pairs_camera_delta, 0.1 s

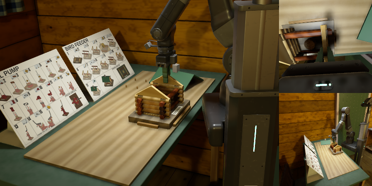R 118 -59 1480, 6 92 39, 46 -37 81, 11. Base. Camera 669, -6 -92 -39

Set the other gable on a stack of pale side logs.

position x=+0 y=+1 z=+0 rotation rx=-0.3 ry=+0.1 rz=-0.1 grip=+39 | base forward=+0 left=+0 turn_left=+0.0
